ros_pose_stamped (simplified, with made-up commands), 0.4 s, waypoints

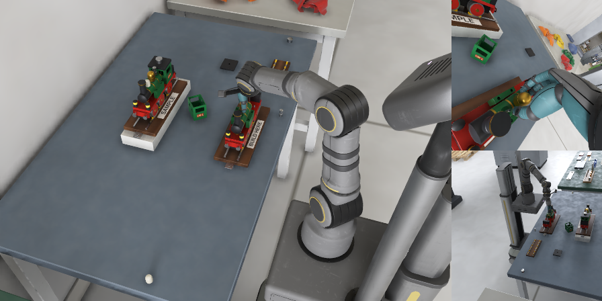R 382 -296 135, -1 2 -100, 34 -94 -2, 28, tips 13 19 105, 20 59 106, 5 59 105. Base. Camera 92 698 1061, 22 -64 -74, -95 -32 -1
pose: {position: {x: 0.3817, y: -0.2958, z: 0.1351}, orientation: {x: -0.985, y: -0.171, z: 0.005, w: 0.009}}
gripper: {position: 0.0277}
thumb: {thumb_x: 0.0126, thumb_y: 0.0191, thumb_z: 0.1046}
index: {index_x: 0.0203, index_y: 0.0594, index_z: 0.1057}
middle: {middle_x: 0.0049, middle_y: 0.0595, middle_z: 0.1051}
base: {forward: 0.0000, left: 0.0000, turn_left: 0.000}

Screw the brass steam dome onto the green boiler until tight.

pose: {position: {x: 0.3804, y: -0.2983, z: 0.1371}, orientation: {x: -0.857, y: -0.515, z: 0.005, w: 0.005}}
gripper: {position: 0.0284}
thumb: {thumb_x: 0.0121, thumb_y: 0.0188, thumb_z: 0.1046}
index: {index_x: 0.0205, index_y: 0.0592, index_z: 0.1057}
middle: {middle_x: 0.0049, middle_y: 0.0596, middle_z: 0.1051}
base: {forward: 0.0000, left: 0.0003, turn_left: 0.000}
